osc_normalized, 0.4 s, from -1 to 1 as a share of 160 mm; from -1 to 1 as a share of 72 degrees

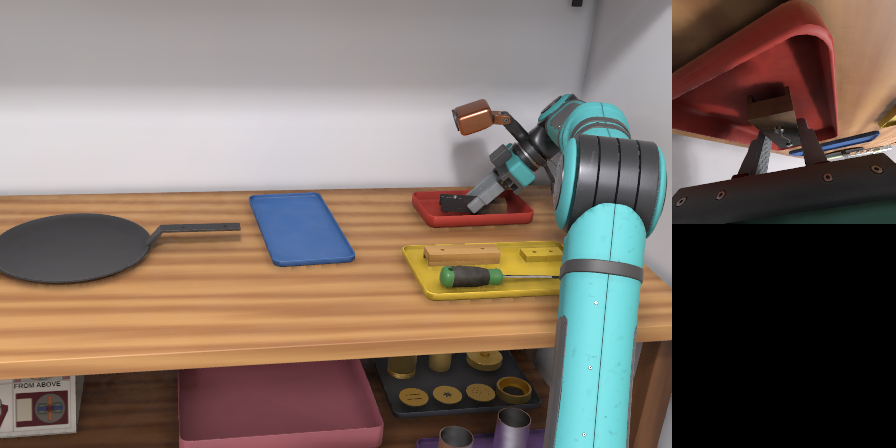R 936 40 27, -3 67 -74, -100 -4 0, 33. Camera -545 247 636, 91 3 -42, 6 -100 6

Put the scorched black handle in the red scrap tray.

[0.000, 0.000, -0.006, 0.002, 0.002, -0.002, 0.08]
